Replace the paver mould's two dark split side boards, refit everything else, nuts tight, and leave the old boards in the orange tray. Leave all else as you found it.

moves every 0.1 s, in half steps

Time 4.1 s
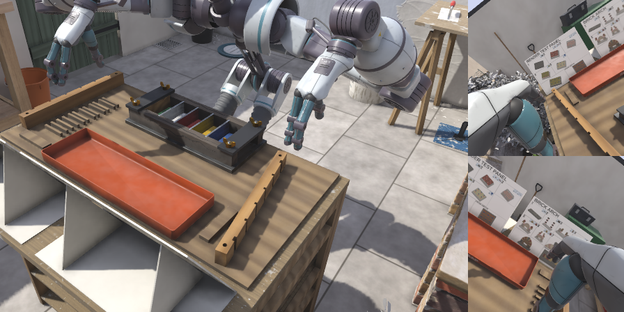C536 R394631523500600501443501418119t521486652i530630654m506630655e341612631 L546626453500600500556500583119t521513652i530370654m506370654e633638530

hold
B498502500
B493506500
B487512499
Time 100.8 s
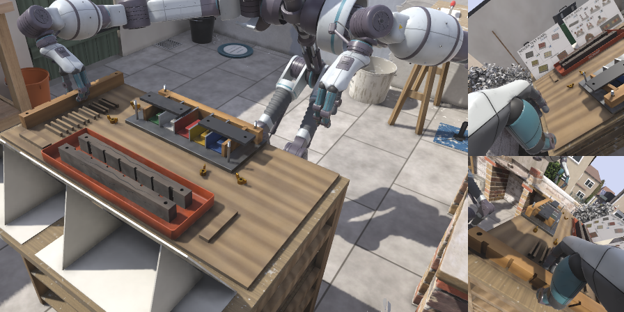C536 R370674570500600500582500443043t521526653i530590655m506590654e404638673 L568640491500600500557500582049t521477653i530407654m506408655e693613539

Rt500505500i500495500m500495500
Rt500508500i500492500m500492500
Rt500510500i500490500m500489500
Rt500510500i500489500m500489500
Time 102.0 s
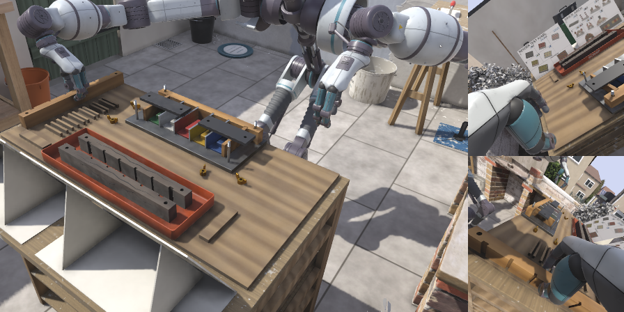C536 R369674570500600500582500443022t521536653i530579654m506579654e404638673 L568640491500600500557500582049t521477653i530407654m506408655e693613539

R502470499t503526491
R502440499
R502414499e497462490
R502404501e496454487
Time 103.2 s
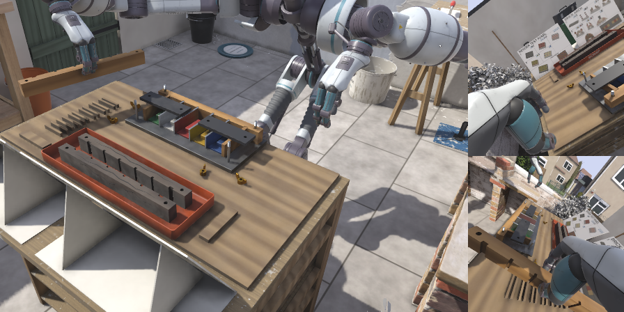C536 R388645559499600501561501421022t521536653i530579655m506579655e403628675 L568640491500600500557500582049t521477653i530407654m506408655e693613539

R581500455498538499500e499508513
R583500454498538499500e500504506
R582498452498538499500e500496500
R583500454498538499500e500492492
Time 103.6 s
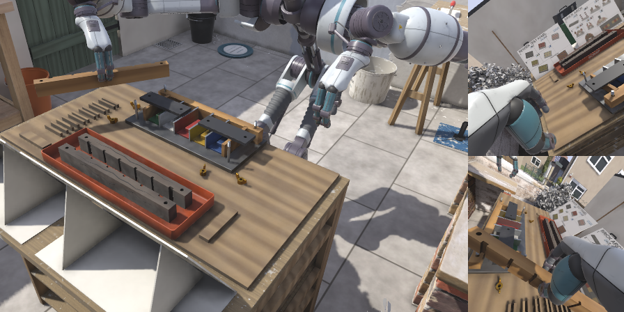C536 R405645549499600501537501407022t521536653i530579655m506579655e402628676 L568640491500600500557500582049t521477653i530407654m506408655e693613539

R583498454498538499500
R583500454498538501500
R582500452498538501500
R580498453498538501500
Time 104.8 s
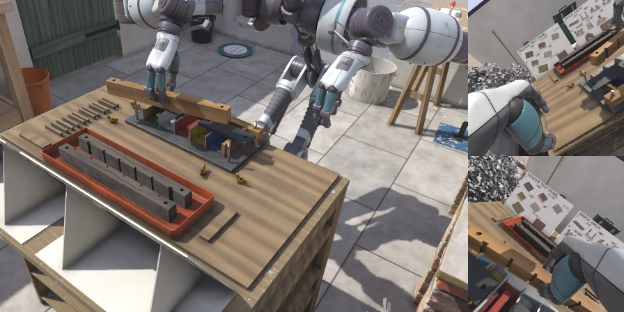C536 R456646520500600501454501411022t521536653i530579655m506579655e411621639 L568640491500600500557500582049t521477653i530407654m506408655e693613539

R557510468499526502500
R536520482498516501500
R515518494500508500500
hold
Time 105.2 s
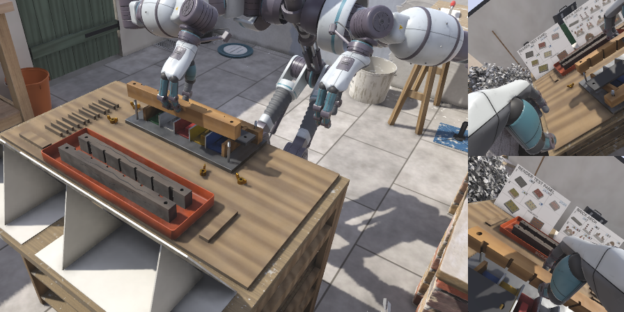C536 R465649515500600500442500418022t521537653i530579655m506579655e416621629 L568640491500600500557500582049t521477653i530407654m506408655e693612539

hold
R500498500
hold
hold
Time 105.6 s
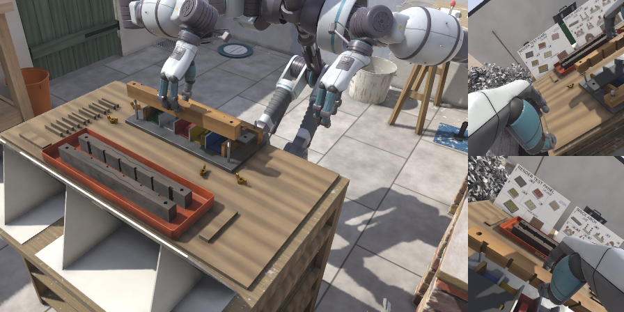C536 R465649514500600500442500418022t521537653i530579655m506579655e416621629 L568640491500600500557500582049t521477653i530407654m506408655e693612539

hold
R498506499501500502500
R495514497501500504500
R497518497
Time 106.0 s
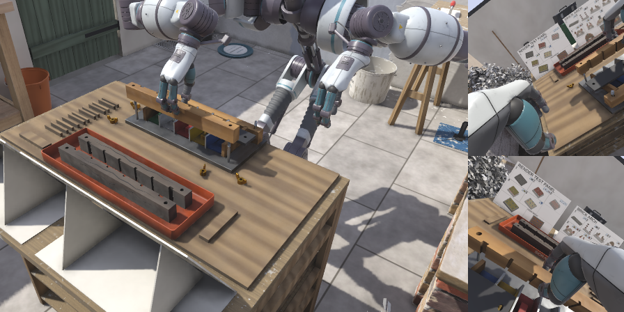C536 R464652514498600501442499418022t521537653i530579655m506579655e416622628 L568640491500600500557500582049t521477653i530407654m506408655e693612539

R499514498
R500514500
R501512502
hold
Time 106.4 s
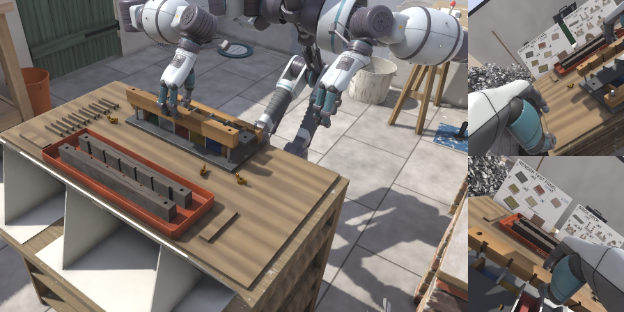C536 R464655514498600501442500418022t521537653i530579655m506579655e416624629 L568640491500600500557500582049t521477653i530407654m506408655e693612539

R500500500t502526491i499482494m501490495
hold
hold
hold
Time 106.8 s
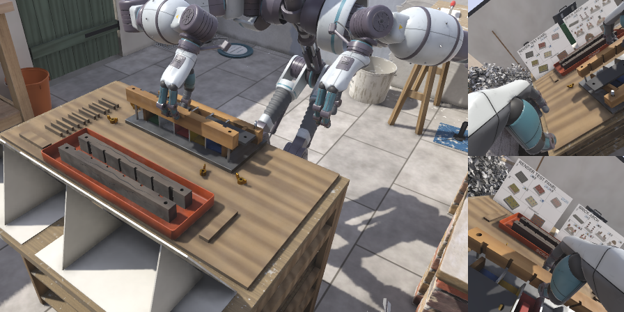C536 R464655514498600501442499418022t521536653i530579655m506579654e416624629 L568640491500600500557500582049t521477653i530407654m506408655e693612539

hold
hold
R500502500m500491497
R500512500499500498500
R500520500
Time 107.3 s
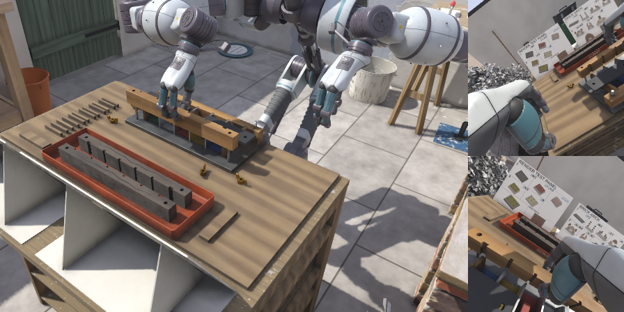C536 R464657514499600501442500418022t521537653i530579655m506579655e416625629 L568640491500600500557500582049t521477653i530407654m506408655e693612539

R499520498
R500518500
R500516500
R500512500
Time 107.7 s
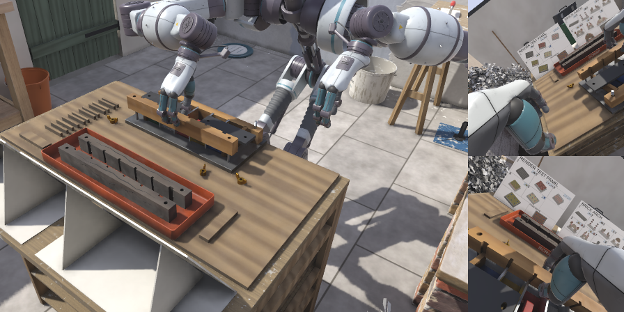C536 R464661514499600501442500418022t521537653i530579655m506579655e416628629 L568640491500600500557500582049t521477653i530407654m506408655e693612539

hold
hold
hold
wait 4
R500506500
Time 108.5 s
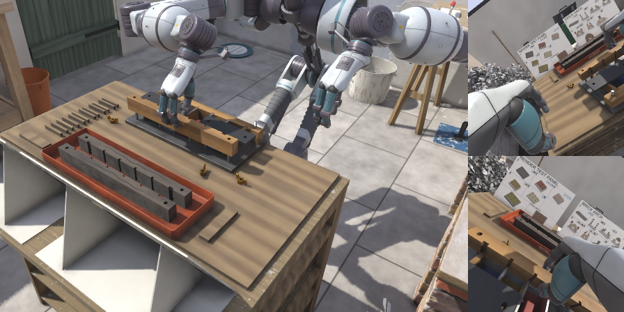C536 R464662514499600501442500418022t521537653i530579655m506579655e416628629 L568640491500600500557500582049t521477653i530407654m506408655e693612539

R500520500
R500534500499500498500
R500536500
R500530500
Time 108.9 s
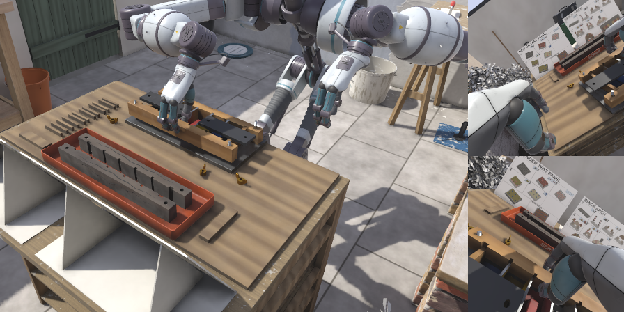C536 R464668514500600501442500418022t521537653i530579655m506579655e416632630 L568640491500600500557500582049t521477653i530407654m506408655e693612539

R500520500
R500512500
hold
R500500500
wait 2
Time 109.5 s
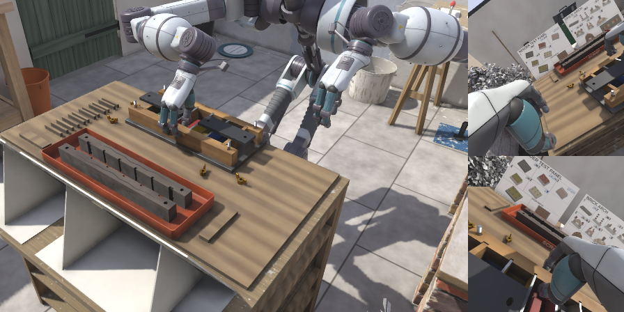C536 R464671514499600500442500418022t521537653i530579655m506579655e416634630 L568640491500600500557500582049t521477653i530407654m506408655e693612539

R500502500t501513496i500490497m500495498
Rt501500500i500499500m500499500
Rt500499500i500501500m500501500
hold
Rt500501500i500501500m500502500
Rt500500499i500502500m500502500
Rt500496500i500506500m500505500
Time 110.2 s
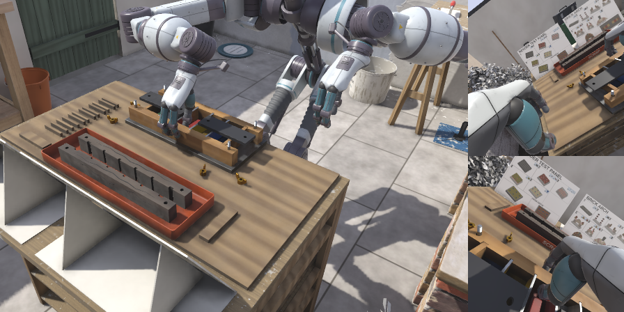C536 R464671514500600500442500418027t521533653i530581655m506581655e416634631 L568640491500600500557500582049t521477653i530407654m506408655e693612539

Rt500493500i500507500m500507500
hold
Rt500497500m500503500
Rt501500500
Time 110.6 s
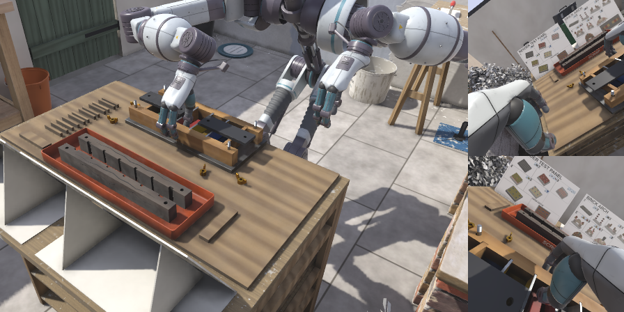C536 R464671514500600500442500418040t521528653i530587655m506588655e416634631 L568640491500600500557500582049t521477653i530407654m506408655e693612539

Rt500501500
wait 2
R500484500 L475504507t500504500i500497500m500496499
R500466500 L450510514498500501500t500507500i500493500m500492499
R500448500 L425518523496500501500t500510500i500490500m500489500e453484459
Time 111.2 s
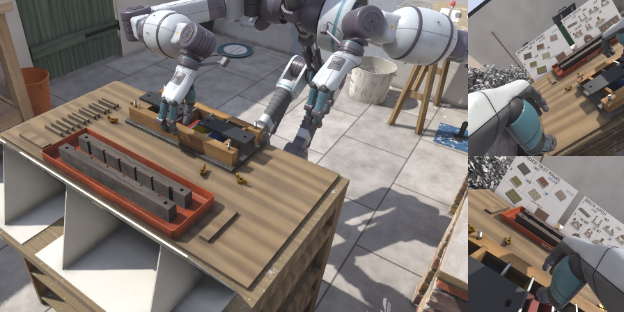C536 R464666514500600500442500418039t521528653i530587655m506588655e416632630 L561641493500600499557501582058t521481653i530403654m506402654e690611536

R497442505t500498500i500502500m500502500e499468496 L414522526t500509500i500492500e441484452
R491446519498500501500t500495500i500506500m500505500e491468513 L408522527499500502500
R483456538t500492500i500509500m500508500 L406520528497500503500
R476478554497500503500t500489500i500510500m500510500 L407520530497500503500
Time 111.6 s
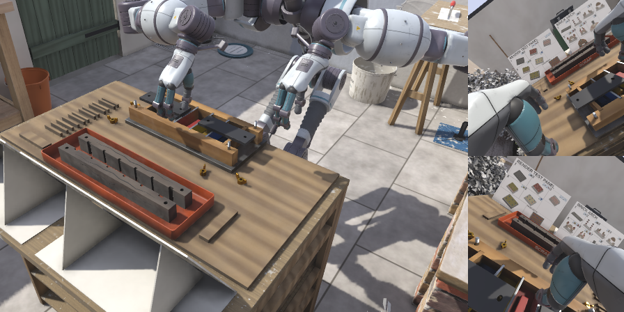C536 R462656519499600499442499418052t521522653i530595655m506594655e414627633 L542646499498600498557503582071t521488653i530397654m506396655e675606525

R471490562497500503500t500488501i500511500m500511500 L407520530497500503500
R470502566496500501500t500491500m500508500 L406522528e415482455
R472502566496500501500m500505500 L406522528497500503500e405484458
R472500566 L406520528e408486461
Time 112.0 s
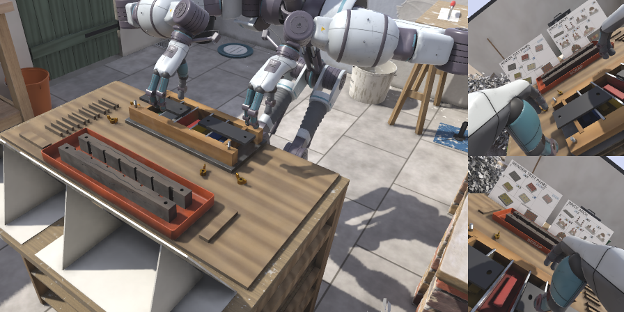C536 R456656533497600495442494419071t521512653i530603655m506604655e408628648 L522650505497600496557505582071t521488653i530397654m506396655e657602516

R472498564499500502500 L408520527497500503500e406486466
R473502561497500503500 L410520527e407490470
R477504552e486498564 L416520525e408494475
R483514536 L439528519498500501500
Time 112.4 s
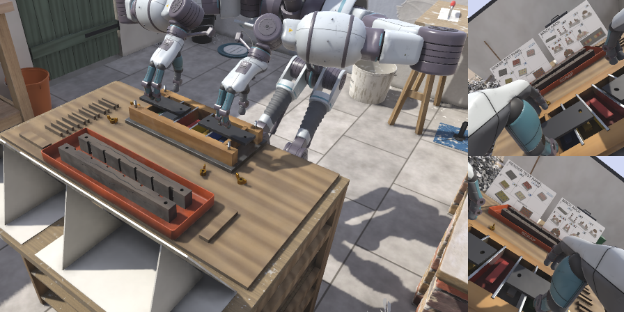C536 R450656545495600493442492419072t521512653i530604655m506604655e404629662 L503655510496600495557507582071t521488653i530397654m506396655e636599509

R490518517500500500500 L463528510
R500518506 L487522504499500502500
hold
L500500500
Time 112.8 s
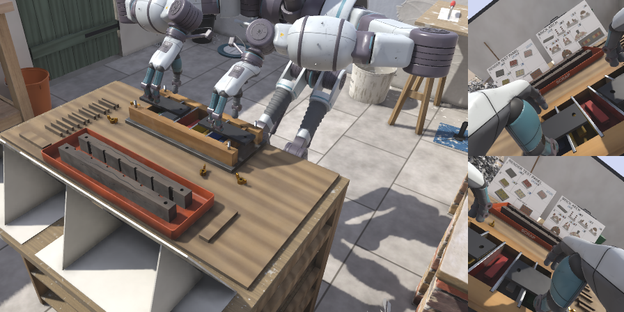C536 R450659546495600493442492419072t521512653i530604655m506604655e404629666 L500658511495600494557508582071t521488653i530397654m506396655e630600508

hold
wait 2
R500500500
hold
hold
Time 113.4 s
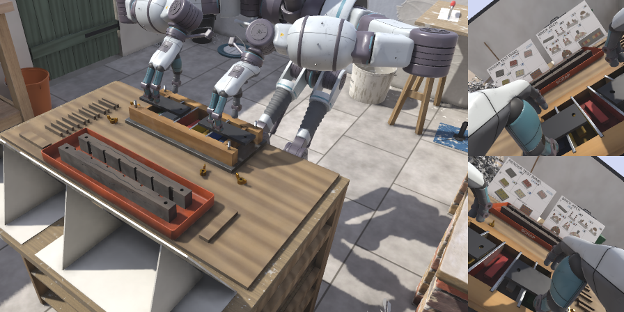C536 R450658546495600494442492419072t521512653i530604655m506604655e404629666 L500658511495600493557508582071t521488653i530397654m506396655e630600508

hold
R500520500t500501500i500499500m500499500 L502516499500502500500t500499500i500501500m500501500
R499536498500498500500 L504532499500504500500
R499542498 L504538499
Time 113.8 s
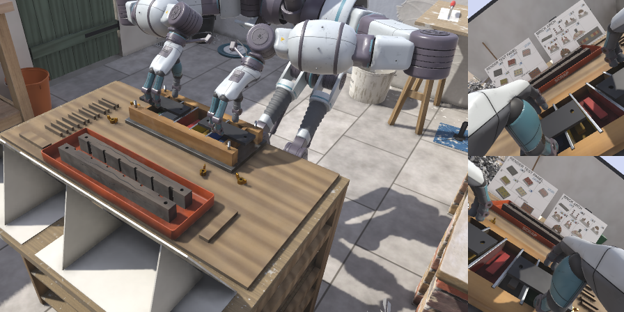C536 R450663546495600494443492418070t521513653i530603655m506603655e404631666 L500662511495600493558508581070t521488653i530397654m506397655e631601508

R499532498 L502530499e503518497
R501518502 L501518502e499512498
R501506502 L501506502e499506498
hold
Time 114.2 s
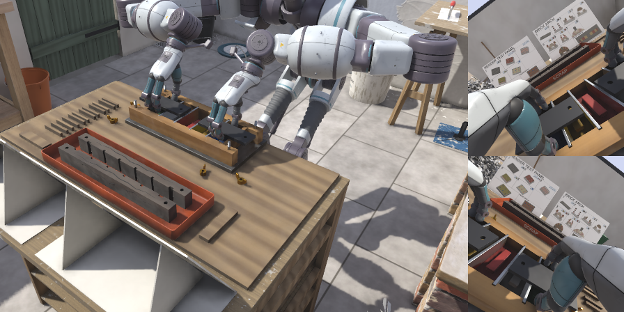C536 R450667546495600494443492418068t521515653i530603655m506603655e404634667 L500666511495600494558508581068t521486653i530397654m506397655e631604507

Rt500501501i500499500m500498500 Lt500498500i500502500m500502500
Rt500505501i500495500m500494500 Lt500495500i500506500m500505500
Rt500508500i500492500m500491500 Lt500492500i500509500m500509500
Rt500510500i500490500m500490500 Lt500490500i500511500m500510500
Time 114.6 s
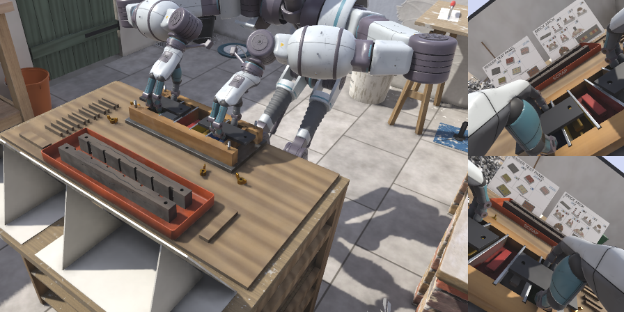C536 R450667546495600494443492418056t521521654i530597655m506596655e404634667 L501666511495600494558508581056t521480653i530404654m506404655e631604507

Rt500510500i500489500m500489500 Lt500489500i500511500m500511500
Rt500498500i500499500m500499500 Lt500496500i500499500m500505500
Rt501506499i500496499m500498499 Lt500498499i500501499m500501499
Rt501515497i500492498m500497498 Lt501489498i499506499m500502498
Rt502521496i500488498m500494498 Lt502481497i499513498m500506498
Lt502480497i499513498
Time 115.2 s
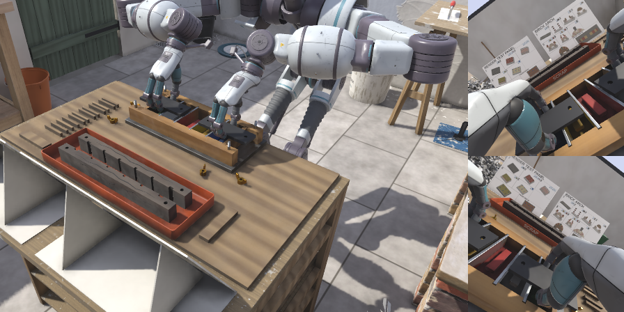C536 R450667546495600494443492418049t521524653i530593655m506594655e404634667 L501666511495600494558508581049t521477653i530408654m506407654e631604507

Rt502522495i499485497m500491498 Lt502479496i500514497m500508498
Lt501479496m500509498
Rt501521496
Li500514498m500508498
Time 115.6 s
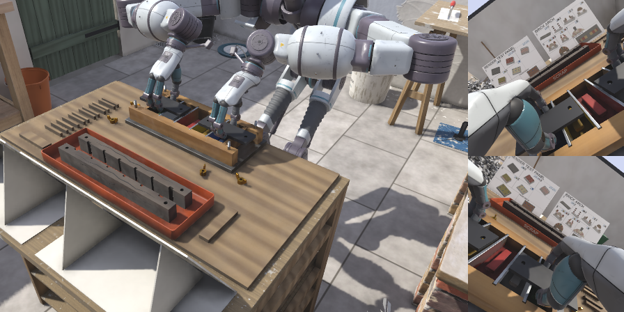C536 R450667546495600494443492418049t522524653i529593654m506593654e404634667 L501666511495600494558508581048t521477653i530408654m506408654e631604507

hold
R500496500 L500496500
R500478500 L500478500
R500458500e497476497 L500458500
R499450502500496500500 L504450499500504500500
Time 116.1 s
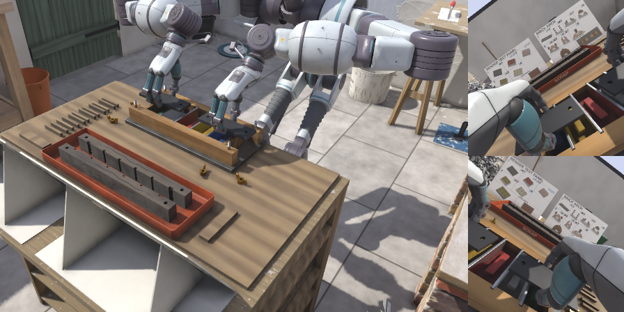C536 R449661546495600493443492418049t522524653i529592654m506593654e404631667 L500660511495600494558508581048t521477653i530408655m506408654e631602507

R497456505500490500500 L506456498500510500500
R493472506500478500500 L507472496500522500500
R492488508500468500500 L509488495500532500500
R490498509500464500500 L511498493500536500500e546518508
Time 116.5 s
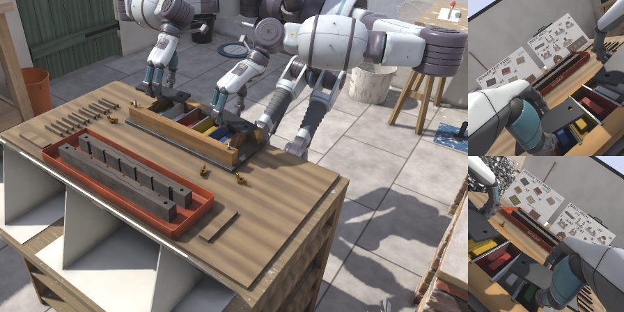C536 R448657547496600493459492409049t521524653i529592654m506593654e403629671 L502656510494600494572508569048t521477653i530408655m506408654e637600509

R489498507498464501500 L512498491500536500500e546520508
R488500508498462501500 L512500492500538500500e542516509
R488500508500462500500 L511498493501538502500e534514509
R488500509499464498500 L511498493501536502500
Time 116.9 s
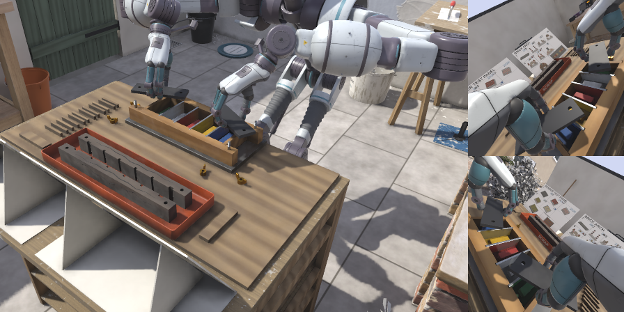C536 R446657549498600492485492401049t521524653i529592654m506593654e402629680 L504656508493600496588508547048t521477653i530408655m506408654e646604511

R490498509499464498500 L512498492500536500500
R488500509500462500500 L512502492502536499500
R488498508500462500500 L510498491500536500500
R488498508500464500500 L512498491500538500500e516516504
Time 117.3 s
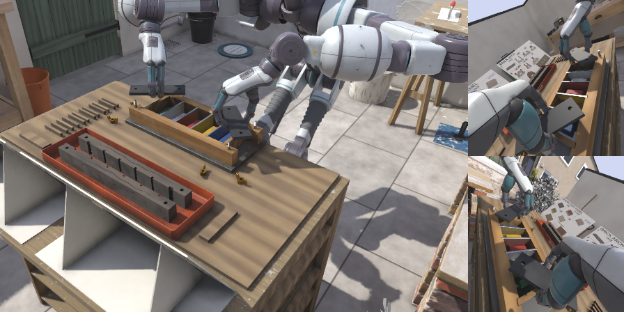C536 R444657551500600492513492401049t521524653i529592654m506593654e402630685 L507656507493600498597508521048t521477653i530408655m506408654e650605512

R488498508499464498500e499498511 L512498492500538500500
R489500507499464498500e500500506 L511500493502536499500
R488498508500464500500t500522495 L509496493501536502500
R488500508500464500500 L511498493501538502500
